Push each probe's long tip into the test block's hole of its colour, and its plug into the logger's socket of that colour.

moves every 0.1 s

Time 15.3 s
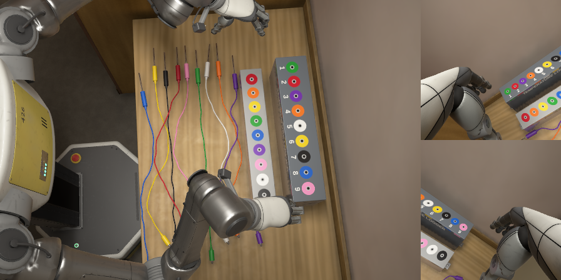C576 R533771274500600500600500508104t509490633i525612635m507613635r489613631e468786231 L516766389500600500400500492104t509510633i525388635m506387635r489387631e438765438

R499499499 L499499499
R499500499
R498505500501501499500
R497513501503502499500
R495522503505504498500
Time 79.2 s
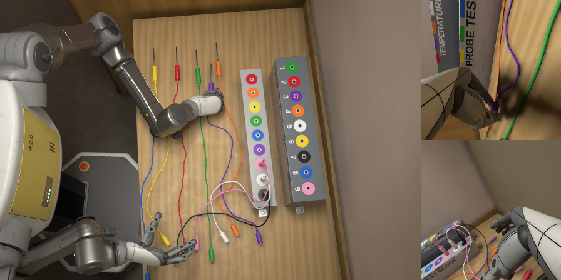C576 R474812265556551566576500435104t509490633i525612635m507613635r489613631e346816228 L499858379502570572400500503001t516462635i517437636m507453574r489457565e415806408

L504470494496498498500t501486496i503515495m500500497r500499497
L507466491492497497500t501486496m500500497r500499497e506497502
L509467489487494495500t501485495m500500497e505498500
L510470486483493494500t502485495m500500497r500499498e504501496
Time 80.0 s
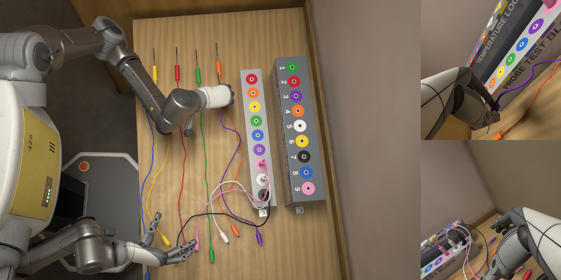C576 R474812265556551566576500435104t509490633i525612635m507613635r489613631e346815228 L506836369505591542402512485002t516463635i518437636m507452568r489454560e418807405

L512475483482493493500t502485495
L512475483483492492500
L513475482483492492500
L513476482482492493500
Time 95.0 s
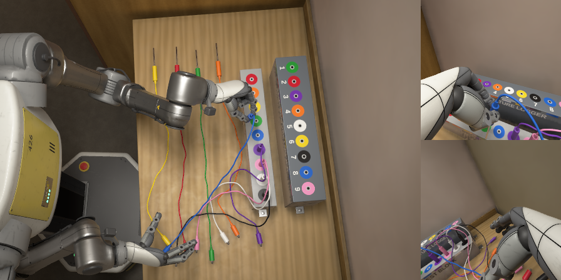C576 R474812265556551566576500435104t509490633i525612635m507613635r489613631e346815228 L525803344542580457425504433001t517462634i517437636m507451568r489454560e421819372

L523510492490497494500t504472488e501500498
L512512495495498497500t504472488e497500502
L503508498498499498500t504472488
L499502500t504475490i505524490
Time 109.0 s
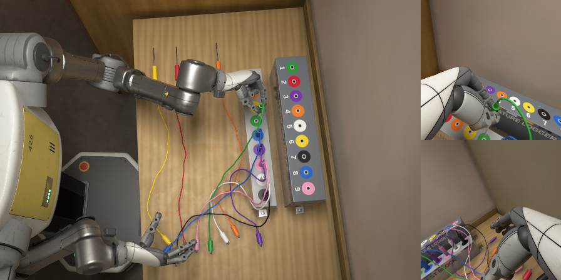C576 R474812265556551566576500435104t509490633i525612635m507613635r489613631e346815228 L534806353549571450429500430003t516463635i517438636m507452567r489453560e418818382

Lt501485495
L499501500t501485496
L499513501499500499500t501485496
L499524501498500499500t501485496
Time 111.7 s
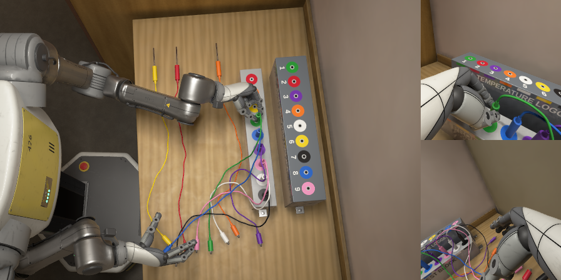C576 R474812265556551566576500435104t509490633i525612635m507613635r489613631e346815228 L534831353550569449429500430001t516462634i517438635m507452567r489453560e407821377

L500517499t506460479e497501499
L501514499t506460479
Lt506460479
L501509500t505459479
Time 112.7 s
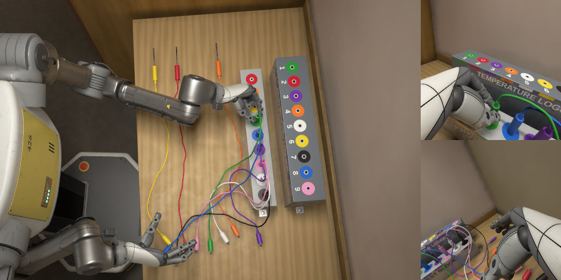C576 R474813264556551566576500435104t509490633i525612635m507613635r489613631e346816228 L534833353550570449429500430004t516464635i517436636m507452567r489453560e406822377

Lt500500499i500500499
Li500499500
L497495501t500503499i500495500m500500501r500500501
L495490504t499507500i499492500m500500502r500502505
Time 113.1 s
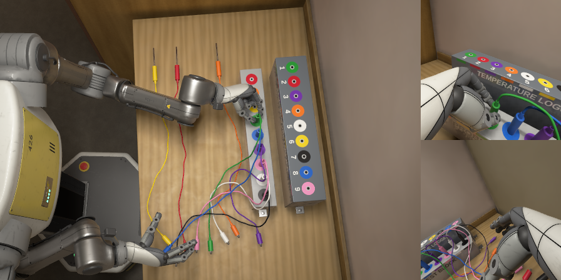C576 R474812265556551566576500435104t509490633i525612635m507613635r489613631e346816228 L533833353550570449429500430006t516465634i517434636m507452568r489453560e406822378

L489485509501500500500t499506500m500501508
L481482513504501501500t499503500i499497500m500501505r500501506
L473483516508503504500i500501500m499501508r500501506
L469488517513505506500t500499500m499500506r500501506e489490534
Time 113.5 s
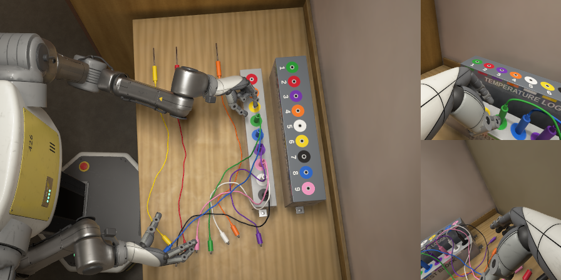C576 R474812265556551566576500436104t509490633i525612635m507613635r489613631e346815228 L528827357549572451428501430014t515470634i516427635m507453574r489455566e402820384

L467494517516507508500e490488535
L467497516518507509500e489487533
L466499515518507509500m500500501e489487529
L466501514518507508500m500500501e488487527
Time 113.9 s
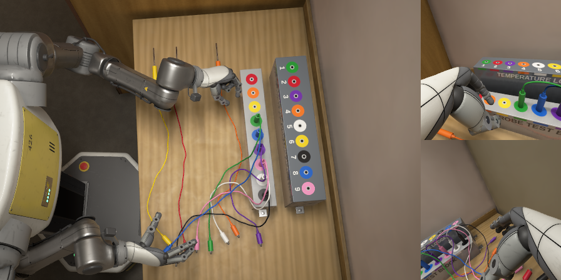C576 R474812265556551566576500436104t509490633i525612635m507613635r489613631e346815228 L514826365537586465422508438013t515470634i516429635m506453579r489456571e398815397

L466503514518507508500
L466503514518507509500
L466504514518507509500
L466506514518507509500
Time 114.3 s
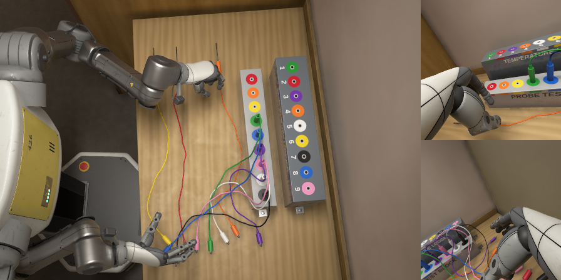C576 R474812265556551566576500436104t509490633i525612635m507613635r489613631e346816228 L500827372524596485416513448013t515470634i516429635m507453580r489456571e392811406

L466507514518507509500e487486521
L466507513518507509500e488485520
L467508513518506508500e487486517
L467509513518506508500e487487515
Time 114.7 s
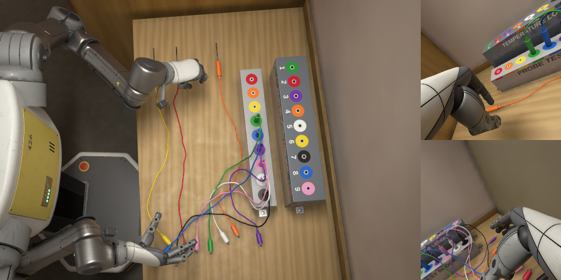C576 R474812265556551566576500436104t509490633i525612635m507613635r489613631e346815228 L485831379511599512409515462013t515470634i516429635m507453580r489456571e386805413

L467510512518507509500
L466511512518507509500
L467512513518506509500
L467513512518506508500
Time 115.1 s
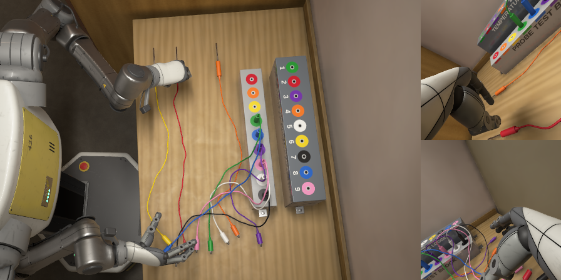C576 R474812265556551566576500436104t509490633i525612635m507613635r489613631e346816228 L471835386502593536404512474013t515470634i516429635m507453580r489456571e380800418

L467515512518506508500e487489509
L468517511518507508500e488489509
L470520512518506509500e490492506
L472523510517506509500e491496502
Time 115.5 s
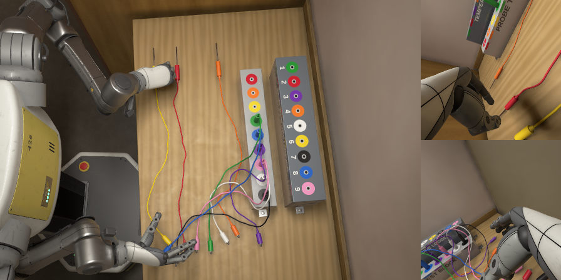C576 R474812265556551566576500435104t509490633i525612635m507613635r489613631e346816228 L458842392497581559401506485013t515470634i516429635m507453580r489456571e374796422

L476525508515505508500e493498500
L483526505511504505500e496501498
L491520503506502503500
L496510500
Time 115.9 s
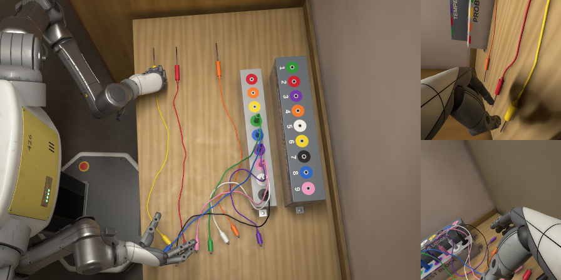C576 R474812265556551566576500435104t509490633i525612635m507613635r489613631e346816228 L450852395494570571400500492013t515470634i516429635m507453580r489456571e372796421

hold
L500499499500500500500
hold
L500504500
L501514500
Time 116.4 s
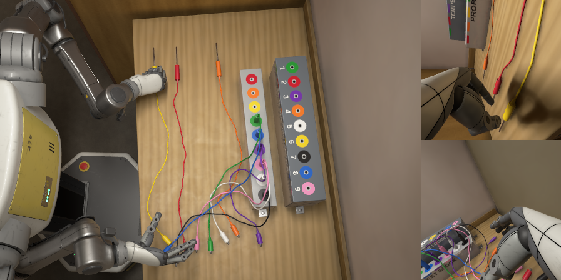C576 R474812265556551566576500435104t509490633i525612635m507613635r489613631e346816228 L450853395494570572400500492013t515470634i516429635m507453580r489456571e372796421

L501520500
L501520500
L500515499
L499510499
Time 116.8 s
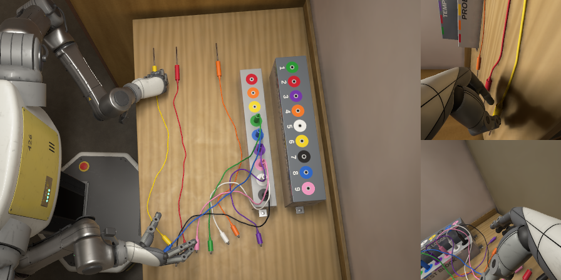C576 R474812265556551566576500435104t509490633i525612635m507613635r489613631e346816228 L451861396494569572400500492013t515470634i516429635m507453580r489456571e373799419

L499506499
hold
hold
Lt500499500i500502500
Lt501496500i501505500
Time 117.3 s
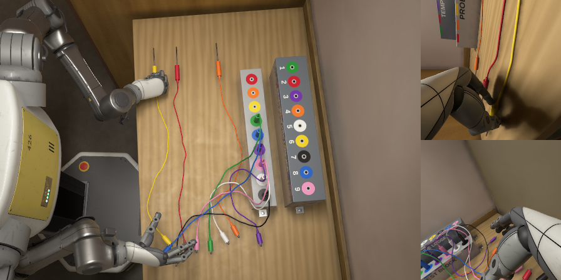C576 R474812265556551566576500435104t509490633i525612635m507613635r489613631e346816228 L451862395494570572400500492012t515470634i516429635m507453580r489456571e372799418

hold
Lt501496500i501506500
Lt501496500i501507499
Li501508499
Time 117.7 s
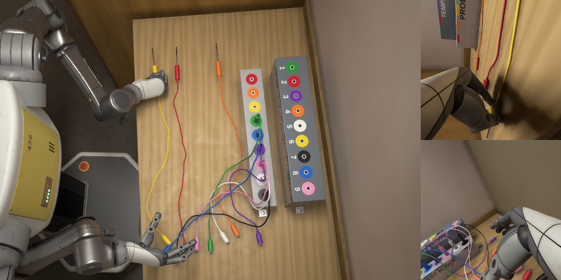C576 R474812265556551566576500435104t509490633i525612635m507613635r489613631e346816228 L451862395494570572400500492006t516465634i516432636m507453580r489456571e372799418

Lt501496500i501508499
Lt501496500
Lt500495499i501507498
Lt501485495i503517494m500500497r500500498
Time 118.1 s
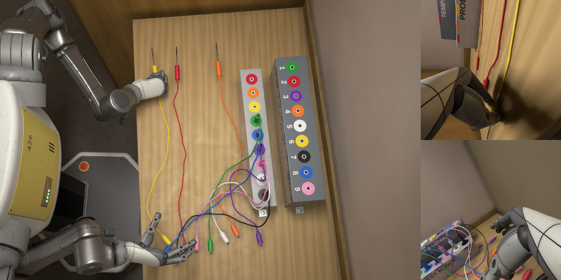C576 R474812265556551566576500435104t509490633i525612635m507613635r489613631e346816228 L451862395494570572400500492003t516463635i517435636m506453580r489456571e372799418

Lt503475489i505526488r500500497
Lt503473488i505528487m500500496r500500497
L499500500t503473489i506529487m500500497r500500497
L499497500t503473489m500500497r500500497
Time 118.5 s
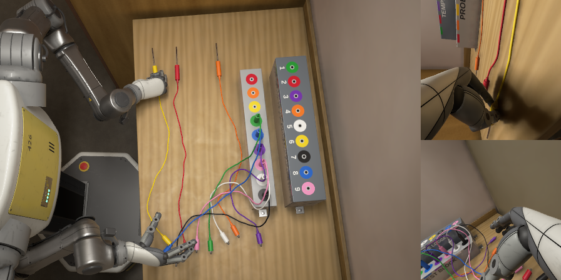C576 R474812265556551566576500435104t509490633i525612635m507613635r489613631e346816228 L451862395494570572400500492001t517462634i517437636m507453576r489456568e372799418

L499493500t503473489m500500497r500500497
L499486500t502480493i504521492m500500497r500499497
L500481499t501488496i502513495m500500497r500499497e502495506
L506474497498499499500t501488496m500500497r500499497e505495506
